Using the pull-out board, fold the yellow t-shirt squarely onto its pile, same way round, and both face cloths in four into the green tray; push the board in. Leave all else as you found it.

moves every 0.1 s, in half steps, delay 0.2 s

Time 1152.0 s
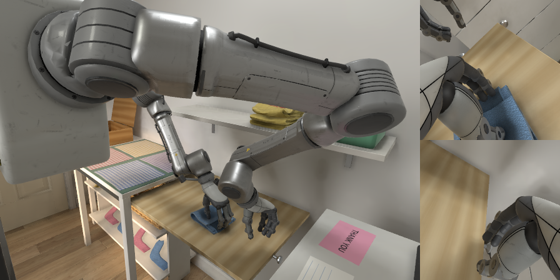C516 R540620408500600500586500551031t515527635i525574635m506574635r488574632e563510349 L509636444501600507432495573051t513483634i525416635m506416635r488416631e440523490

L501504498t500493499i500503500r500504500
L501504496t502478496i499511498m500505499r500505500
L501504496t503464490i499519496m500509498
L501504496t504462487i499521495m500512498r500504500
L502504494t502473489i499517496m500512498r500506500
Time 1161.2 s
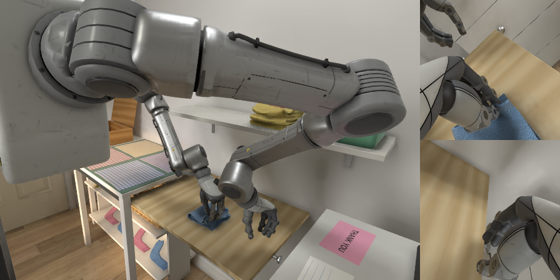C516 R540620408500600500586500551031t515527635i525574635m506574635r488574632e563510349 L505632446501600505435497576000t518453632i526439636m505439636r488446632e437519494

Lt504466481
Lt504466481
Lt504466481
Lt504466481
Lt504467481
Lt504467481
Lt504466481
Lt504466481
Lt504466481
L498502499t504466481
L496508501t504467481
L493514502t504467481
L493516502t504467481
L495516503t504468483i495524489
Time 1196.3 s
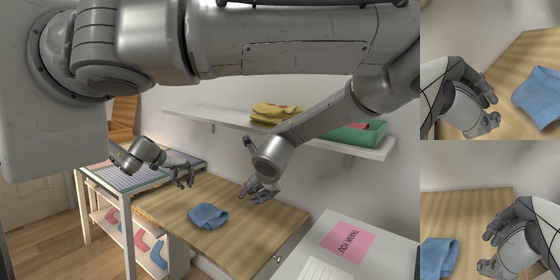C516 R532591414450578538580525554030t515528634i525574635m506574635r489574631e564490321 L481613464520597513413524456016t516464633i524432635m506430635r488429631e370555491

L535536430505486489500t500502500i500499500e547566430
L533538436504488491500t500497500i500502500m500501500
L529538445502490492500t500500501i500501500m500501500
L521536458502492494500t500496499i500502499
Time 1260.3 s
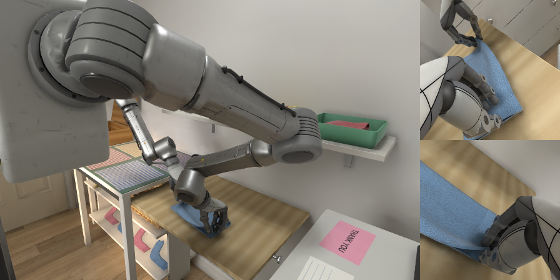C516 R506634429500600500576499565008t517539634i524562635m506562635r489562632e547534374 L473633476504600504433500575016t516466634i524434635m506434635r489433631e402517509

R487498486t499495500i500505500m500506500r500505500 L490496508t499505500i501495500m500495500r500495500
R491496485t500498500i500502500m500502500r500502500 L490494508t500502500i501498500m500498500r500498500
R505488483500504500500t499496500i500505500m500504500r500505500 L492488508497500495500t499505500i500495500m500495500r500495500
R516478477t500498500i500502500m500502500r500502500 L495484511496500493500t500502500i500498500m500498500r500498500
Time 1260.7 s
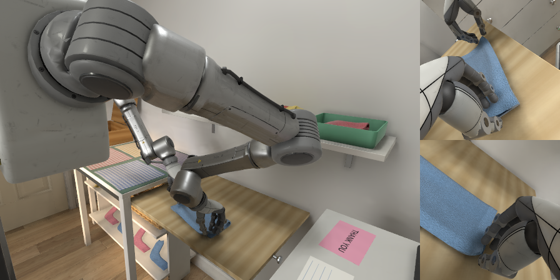C516 R503633426500600500576499565017t516534634i525567635m506567635r489568632e547535374 L471633478504600504433500575024t515469634i525429635m506429635r489429631e400517509

R523474477500504500500t499495500i500505500m500505500r500505500 L495480511494500492500t499505500i500495500m500495500r500495500
R523476475500504500500t500498500i500502500m500502500r500502500 L497480512494500492500t500502500i500498500m500498500r500498500
R529478475500506500500t499495500i500504500m500504500r500504500 L497482512494500492500t499504500i500496500m500496500r500496500
R536478474500506500500t499493500i500506500m500507500r500506500 L497484510495502495500
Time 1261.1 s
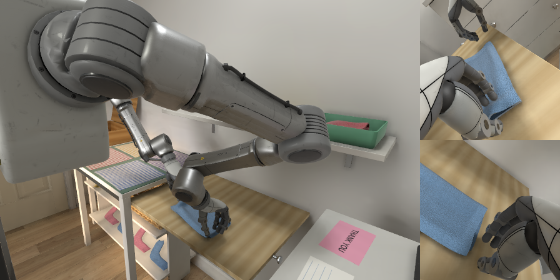C516 R507629422500600500577499563025t515530634i525571635m506571635r489572632e550532371 L470630480508600501434505575033t515474634i525425635m506425635r489424631e395517510

R548480475500508500500r500506500 L500484506495502495500
R556482473500508500500 L502486507495500495500
R567482472500508500500 L503488505495500495500
R569482472500508500500 L503490505495500495500
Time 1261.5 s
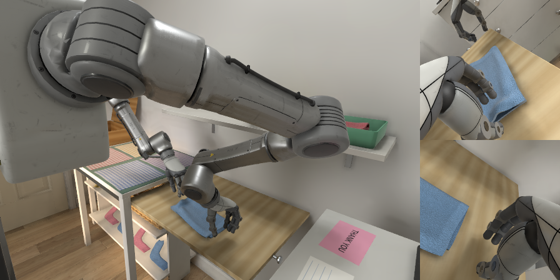C516 R515625417500600500581499559038t514524634i525577635m506578635r489578632e554527365 L470627482513599496435511575038t514476634i525422635m506422635r489421631e391516510

R572482471500508500500 L503490503493500494500
R572484471500508500500 L503490503493500494500
R573484473500508500500 L503490505495500495500
R564486475500508500500 L503490505497500495500
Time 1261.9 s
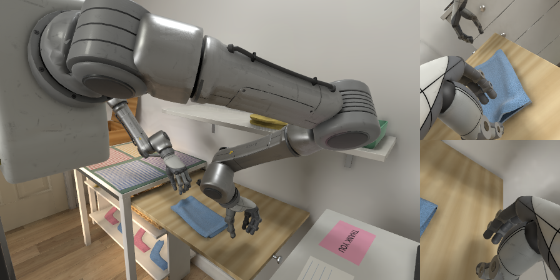C516 R530622412500600500584500555039t514523634i525578635m506579635r489579632e560519355 L471625483517598492435517574038t514477634i525422635m506422635r489421631e389517510

R537490485
L499498498498500499500
L499498498
hold
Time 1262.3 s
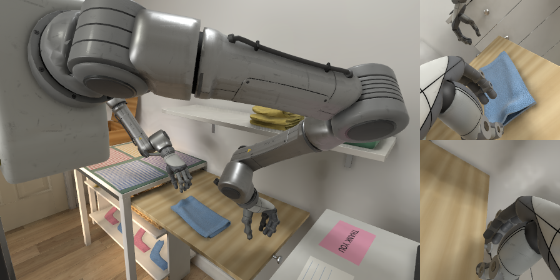C516 R540620408500600500586500551039t514523634i525578635m506579635r489579632e563512346 L472624484519598490436520574038t514477634i525422635m506422635r489421631e387518510

hold
L506510493502500501500
L516522488503502503500t500502500i500499500m500499500r500499500
L520528485505502505500i500498500m500498500r500498500
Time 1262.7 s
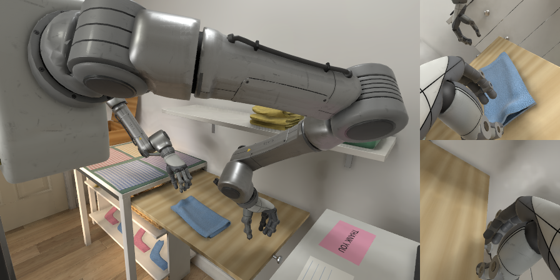C516 R540620408500600500586500551039t514523634i525578635m506579635r489579632e563512346 L472624484519598490436520574038t514477634i525422635m506422635r489421631e388518510

L520526487505500503500i500499500m500499500r500499500
L518524486505500503500t500502500i500498500m500498500r500498500
L514522487
L511520490504500501500
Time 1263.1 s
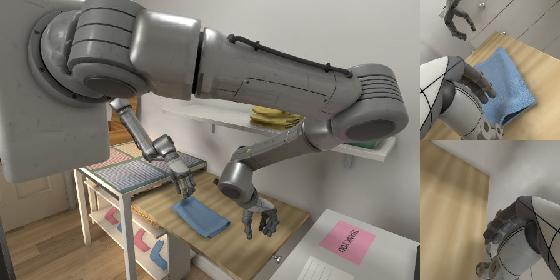C516 R540620408500600500586500551039t514523634i525578635m506579635r489579632e563512346 L476630482516598492435516575042t514478634i525420635m506420635r489420631e393521509

L506520491
L506516493
L503514495500500500500
L503514497
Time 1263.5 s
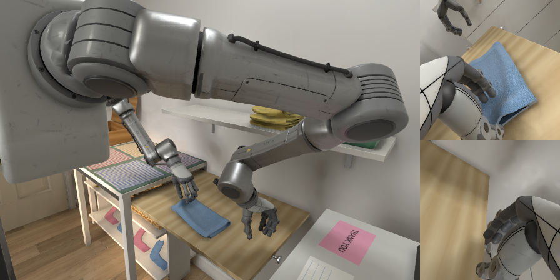C516 R540620408500600500586500551039t514523634i525578635m506579635r489579632e563512346 L478635480515599494435514575044t514479634i525419635m506419635r489418631e397525507

L501514496
L501508496
hold
hold
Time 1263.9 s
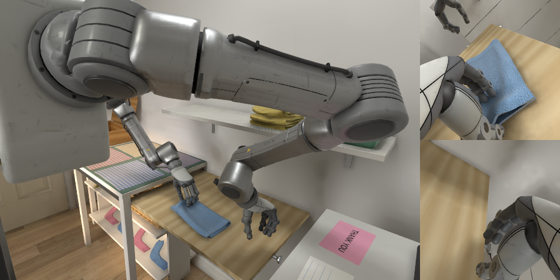C516 R540620408500600500586500551039t514523634i525578635m506579635r489579632e563512346 L479637479515599494435514575045t514480634i525419635m506419635r489418631e398528506

L498502499503500503500
L498504499507500506500t500498500i500501500m500501500r500502500
L501502496t500496500i500502500r500504500
L502502494500500500500t501488498i499506499m500503499r500505500
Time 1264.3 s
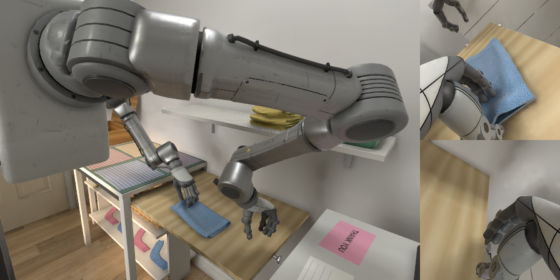C516 R540620408500600500586500551039t514523634i525578635m506579635r489579632e563512346 L479638479513599496435512575044t514479634i525419635m507419635r489418631e399528506

L502502494t502480496i499511499m500506499r500504500
L502500494499500498500t501481495i499511498m500506499r500503500
L501500496499500498500t500487496i499510498m500506499r500504500
L501500496t499492498i499508498m500506499r500505500
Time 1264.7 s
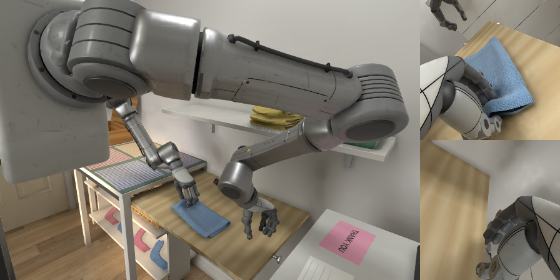C516 R540620408500600500586500551039t514523634i525578635m506579635r489579632e563512346 L479638479513599496435511575022t516463631i524426635m506424634r489424631e400527506

L501500496497500497500t499495499i500506499r500505500
L502500494t499496499i500506499m500504500r500504500
L501500496497500497500t499495499i500505499m500504500r500503500
L502498494497500497500t499495499i500505499r500503500
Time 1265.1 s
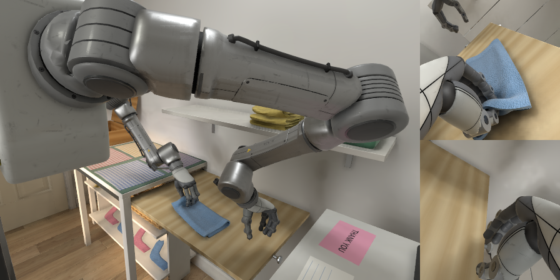C516 R540620408500600500586500551039t514523634i525578635m506579635r489579632e563512346 L480638478515599495435514575006t518455629i524434633m506430633r489430631e400528505

L501500496497500497500t499494498i500505499m500503500r500503500
L501500496497500497500t499493498i499506499m500503500r500503500
L502500494495500495500t499493498m500504500
L502498494495500495500t500492497i499507498m500504499r500502500
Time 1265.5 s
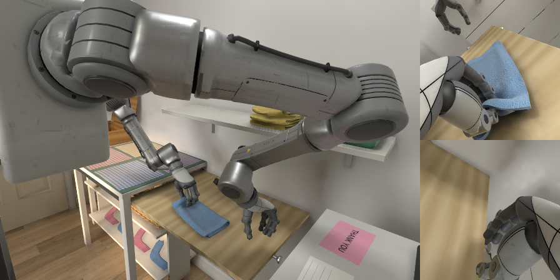C516 R540620408500600500586500551039t514523634i525578635m506579635r489579632e563512346 L481638477516598492436517575004t518454630i524435633m506433634r489433631e399530505

L501500496t500491497i500508498m500504499r500503500
Lt500491497
Lt500491497m500504499
Lt500490497i499508498r500502500
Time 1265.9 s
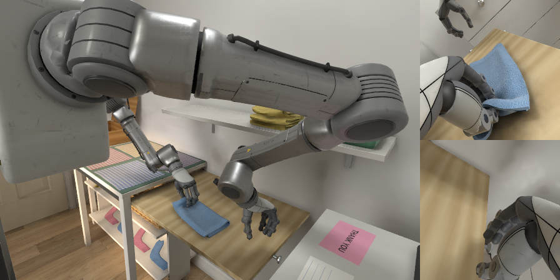C516 R540620408500600500586500551039t514523634i525578635m506579635r489579632e563512346 L481638477519598490436520574003t518454631i524436634m507435634r489436631e398532504

Lt500489496i499509497m500504498
Lt500489496m500505498
Lt500489496r500502500
Lt500489496
Lt500489496
Lt500489496i499510497
L499498498t500488496
L501490496502500499500t500488496
L504482493506500500500t500488495m499506498
L505474489508500500500t501487495i498511496r500502500
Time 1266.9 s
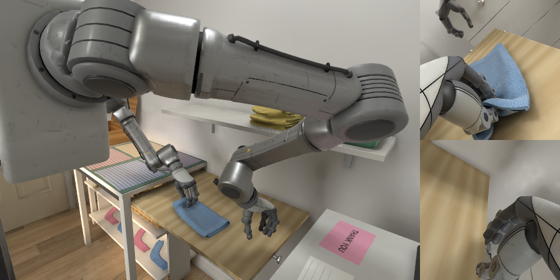C516 R540620408500600500586500551039t514523634i525578635m506579635r489579632e563512346 L481638476519598490436520574002t518454632i525436635m507436634r489439632e398532504

L505472489508500502500t501487495
L505470489508500502500t501487495m500506498
L509470488510500503500t501487495
L510468484510498503500t501487495
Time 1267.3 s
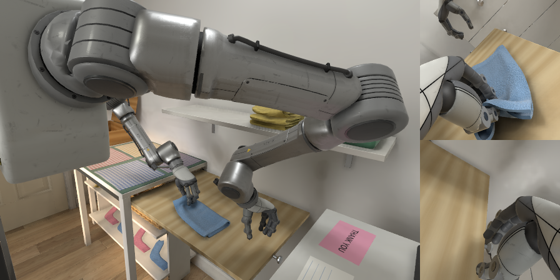C516 R540620408500600500586500551039t514523634i525578635m506579635r489579632e563512346 L482634475519598494436517575002t518454632i525436635m506436635r489440632e398528506

L513468483512498503500t501487494
L511468480512498503500t501486494
L511472480510498503500t501486494
L507482487506500502500t501486494i499511496
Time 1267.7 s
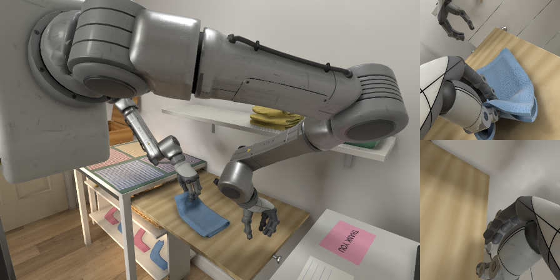C516 R540620408500600500586500551039t514523634i525578635m506579635r489579632e563512346 L484628473517599502435510575002t518454632i524436635m506437635r489440632e400521508

Lt501486494
Lt501486494
L498498499t501486494
Lt501486494
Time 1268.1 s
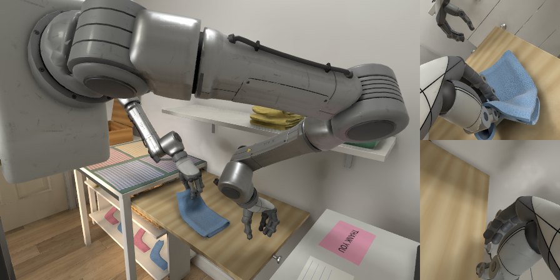C516 R540620408500600500586500551039t514523634i525578635m506579635r489579632e563512346 L486624470516599507435505576002t518454632i525437635m506437635r489440632e403517508

Lt501486494
L501494496502500501500t501486494
L507484489506498502500t501486494
L511476480509498504500t501486494
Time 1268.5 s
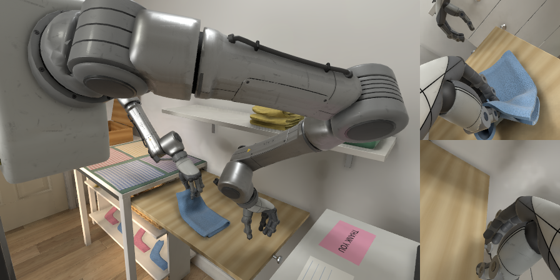C516 R540620408500600500586500551039t514523634i525578635m506579635r489579632e563512346 L486624470516599507435505576002t518454632i525437635m506437635r489440632e403517508

L515474475513498505500t501486494
L517474475513496505500t501486494
L520478472511496507500t501486494
L522482473510498509500t501486494m500506498
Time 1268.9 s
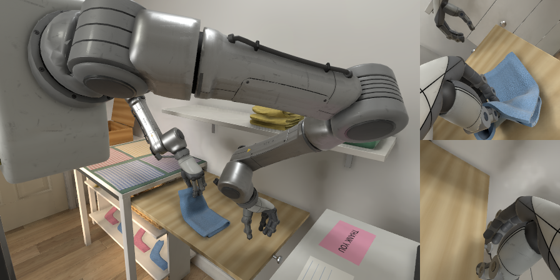C516 R540620408500600500586500551039t514523634i525578635m506579635r489579632e563512346 L489620467513598514433498575002t518455632i525437635m506437635r489440632e409511508

L524488471510498509500t501486494
L525494469510498509500t501486494
L525502467510496511500t501486494i498511496r500501499
L525508469509496513500t501486494
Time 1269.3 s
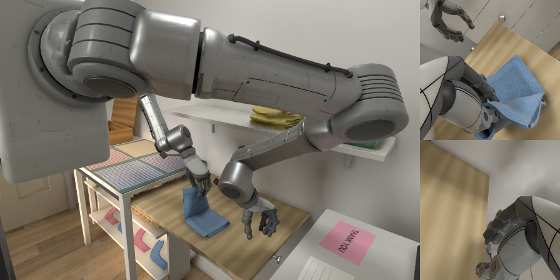C516 R540620408500600500586500551039t514523634i525578635m506579635r489579632e563512346 L493617462506598521432489573001t518455632i525437635m507437635r489440632e421504505

L526516470507498512500t501486494
L526520472507498512500t501485494
L524524473506498510500t501485494
L519526474506498510500t501485494
